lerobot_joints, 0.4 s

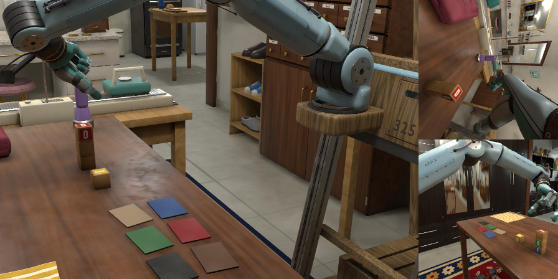R joints -5 54 -20 60 -29 101 66, 827 -225 186, -71 1 -71, -1 -100 -1, 88, tips 15 -4 125, 24 98 126, 6 98 126, -10 40 66, -21 39 60. Torso joints 508. Camera 1097 894 449, -43 -84 -32, -89 45 1
{"j1.pos": -5.4, "j2.pos": 53.8, "j3.pos": -20.5, "j4.pos": 59.8, "j5.pos": -28.8, "j6.pos": 100.7, "j7.pos": 65.6, "grip.pos": 91, "thumb_x.pos": 15.3, "thumb_y.pos": -4.4, "thumb_z.pos": 124.7, "index_x.pos": 23.8, "index_y.pos": 98.4, "index_z.pos": 125.7, "middle_x.pos": 6.4, "middle_y.pos": 98.5, "middle_z.pos": 125.6, "ring_x.pos": -9.7, "ring_y.pos": 40.4, "ring_z.pos": 65.7, "little_x.pos": -21.4, "little_y.pos": 38.8, "little_z.pos": 59.8, "t1.pos": 508.4}

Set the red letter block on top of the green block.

{"done": true}
